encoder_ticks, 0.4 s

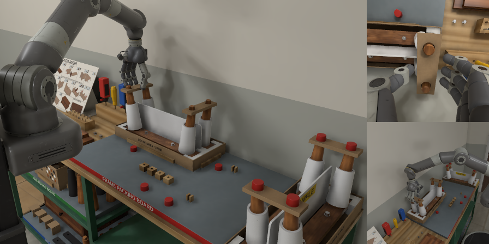R joints -38 55 -9 57 -14 82 -91, 656 397 1051, -1 1 -100, -11 99 1, 59, tips 0 -42 176, 30 40 178, 0 40 178, -30 40 178. Torso joints 857. Base. Camera -206 -923 1515, 60 70 -39, 75 -66 0
1616,2671,1940,2699,1885,2978,1016,59,0,-42,176,30,40,178,0,40,178,-30,40,178,857,0,0,2048

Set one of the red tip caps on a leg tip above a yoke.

1607,2654,1918,2684,1884,3021,994,60,0,-43,176,30,40,178,0,40,178,-30,41,178,856,0,0,2048
